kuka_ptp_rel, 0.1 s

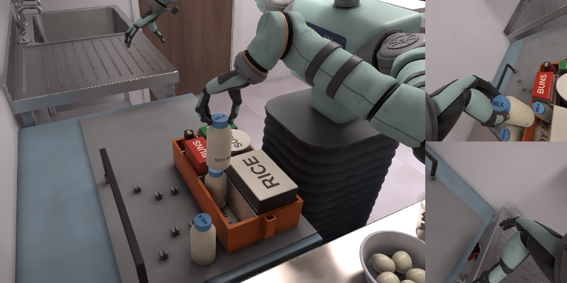R joints 87 112 -85 112 100 -54 46, 461 -459 250, 0 1 -100, 100 -9 0, 81, tips 13 -22 96, 18 101 97, 3 101 98. L joints 74 70 -43 121 104 -91 65, 472 157 297, 1 0 -100, -86 50 -1, 29, tips 13 -18 105, 18 -59 105, 3 -59 105. Torso joints 251. Base. Camera 723 665 649, -34 -73 -59, -91 42 0

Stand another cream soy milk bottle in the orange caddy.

L: PTP_REL {A1 -2.45, A2 0.88, A3 0.39, A4 1.03, A5 -1.69, A6 1.67, A7 -0.98}
L: GRIP(13.6)
